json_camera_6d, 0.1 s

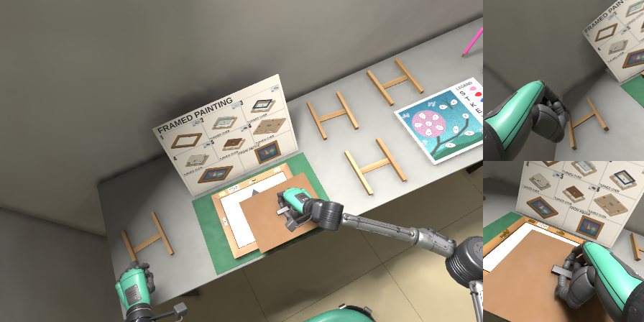R 135 160 959, -20 52 83, -39 -82 42, 4, tips 18 33 106, 18 59 108, 6 45 62, -10 43 56, -22 42 51. L -268 303 842, -8 -3 100, 47 88 6, 0, tips 24 -47 82, 17 -50 125, 6 -43 75, -10 -40 67, -23 -38 64. Base. Camera 1009, -15 -39 -91
{"right": {"position": [0.135, 0.160, 0.959], "rotation": [-0.898, 0.236, -0.371, -0.389, -0.818, 0.424], "gripper": 0.004, "thumb": [0.018, 0.033, 0.106], "index": [0.018, 0.059, 0.108], "middle": [0.006, 0.045, 0.062], "ring": [-0.010, 0.043, 0.056], "little": [-0.022, 0.042, 0.051]}, "left": {"position": [-0.268, 0.303, 0.842], "rotation": [0.878, -0.476, 0.052, 0.473, 0.879, 0.063], "gripper": 0.000, "thumb": [0.024, -0.047, 0.082], "index": [0.017, -0.050, 0.125], "middle": [0.006, -0.043, 0.075], "ring": [-0.010, -0.040, 0.067], "little": [-0.023, -0.038, 0.064]}, "base": [0.000, 0.000, 0.000]}

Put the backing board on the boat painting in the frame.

{"right": {"position": [0.127, 0.157, 0.961], "rotation": [-0.903, 0.241, -0.357, -0.388, -0.814, 0.432], "gripper": 0.000, "thumb": [0.018, 0.041, 0.102], "index": [0.020, 0.049, 0.102], "middle": [0.006, 0.045, 0.062], "ring": [-0.011, 0.042, 0.056], "little": [-0.022, 0.041, 0.051]}, "left": {"position": [-0.261, 0.299, 0.846], "rotation": [0.888, -0.458, 0.035, 0.456, 0.888, 0.057], "gripper": 0.000, "thumb": [0.022, -0.045, 0.081], "index": [0.017, -0.048, 0.125], "middle": [0.006, -0.043, 0.074], "ring": [-0.010, -0.040, 0.066], "little": [-0.022, -0.038, 0.060]}, "base": [0.000, 0.000, 0.000]}
